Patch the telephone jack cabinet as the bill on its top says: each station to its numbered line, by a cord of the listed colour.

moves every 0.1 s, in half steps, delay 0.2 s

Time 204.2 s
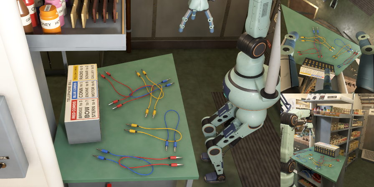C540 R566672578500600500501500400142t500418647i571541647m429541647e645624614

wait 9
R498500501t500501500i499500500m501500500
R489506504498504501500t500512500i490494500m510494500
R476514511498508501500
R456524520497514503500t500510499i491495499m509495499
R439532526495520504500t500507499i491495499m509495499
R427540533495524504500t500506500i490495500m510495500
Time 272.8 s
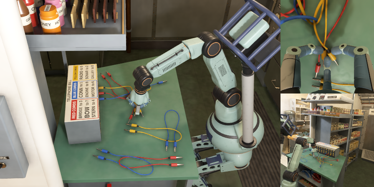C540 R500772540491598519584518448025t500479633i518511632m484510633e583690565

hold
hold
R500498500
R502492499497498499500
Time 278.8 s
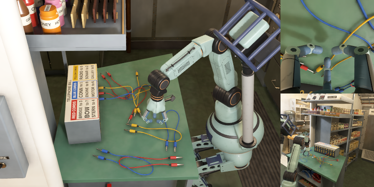C540 R521768516497600499495499400026t500479634i518510632m482511632e592686567

R450488537494492502500
R446490539494490502500
R444492539492490503500
R446492539492492503500
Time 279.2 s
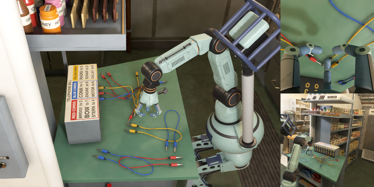C540 R512764523496600495501495400028t500478633i519511632m481511632e590687568

R450490537494492502500
R458492530495492504500
R470496522497494503500
R481496513
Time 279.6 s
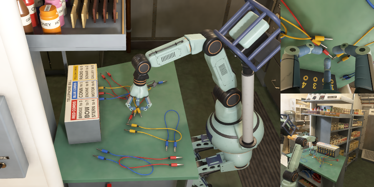C540 R500762531495599489508490401028t500478633i519511632m481511632e584689568

R491498505
R499500503500500500500
hold
hold
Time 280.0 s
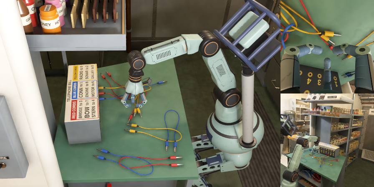C540 R495761534494599488511488401028t500478633i519511632m481511632e582691568

R502504510502504499500t500502500i499500500
R503510525506508498500t500505498i495497497m505497497
R506518540509514495500t500502500i498499500m503498500
R508524550511518494500t500504498i494496497m506496497
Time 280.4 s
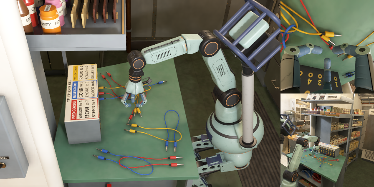C540 R495761535495599488510489401028t500479633i519511632m481511632e582690568

R507530549509518495500t500499501i500500502m500500502
R506534534507512495500t500503499i496497498m504498498
R502534518504506499500t500498501i502501502m498501502
R500530506
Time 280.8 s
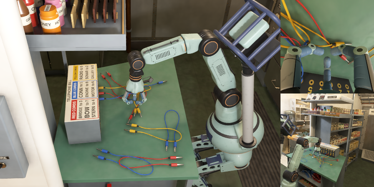C540 R497767545497600495498495400018t500483631i514508631m485508631e582690569

R501518502
R500510500t500498501
R500504500t500499501
hold
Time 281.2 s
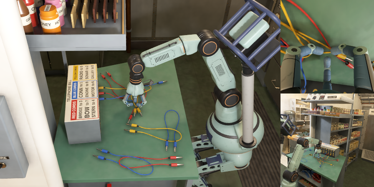C540 R497773548498600497495496400021t500481632i516509632m484509632e581691569

hold
Rt500504500i497498500m503498500
Rt500506500i495498500m504498500
Ri495498500m504498500
